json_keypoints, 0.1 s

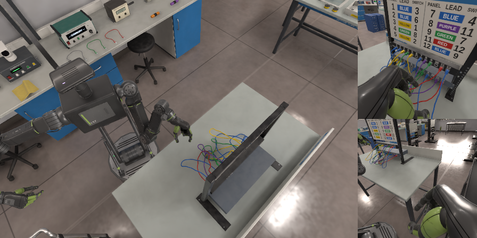R 333 -418 290, -34 54 -77, 85 53 0, 14, tips 15 26 124, 15 68 126, 7 43 74, -10 41 65, -22 39 60. L 441 368 301, 60 -27 -75, -42 -91 0, 34, tips 15 -13 124, 15 -80 125, 6 -43 74, -10 -40 66, -21 -40 59. Base. Camera 856 199 1322, -47 18 -87, 45 89 -6
{"right": {"points": [373.7, -482.4, 382.1, 318.6, -426.6, 289.7, 347.4, -408.5, 289.6], "thumb": [14.7, 26.2, 124.3], "index": [15.1, 67.5, 125.9], "middle": [6.6, 42.9, 73.6], "ring": [-9.6, 40.7, 65.5], "little": [-21.7, 39.2, 59.8]}, "left": {"points": [369.4, 400.8, 391.3, 430.1, 344.0, 300.7, 452.4, 392.9, 300.9], "thumb": [15.1, -13.1, 124.4], "index": [15.0, -80.4, 125.4], "middle": [6.3, -43.5, 74.1], "ring": [-10.1, -40.3, 66.0], "little": [-21.2, -39.6, 59.5]}, "base": [0.0, 0.0, 0.000]}

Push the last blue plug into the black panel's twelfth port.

{"right": {"points": [374.2, -483.4, 381.9, 319.0, -427.6, 289.6, 347.9, -409.5, 289.5], "thumb": [14.8, 26.0, 124.3], "index": [15.0, 67.2, 125.8], "middle": [6.6, 43.0, 73.8], "little": [-21.6, 39.2, 59.9]}, "left": {"points": [361.3, 402.0, 394.1, 416.6, 341.9, 302.1, 441.9, 389.3, 302.1], "middle": [6.3, -43.1, 73.8], "ring": [-10.1, -40.4, 66.1], "little": [-20.9, -39.6, 59.5]}, "base": [0.2, -0.1, 0.000]}
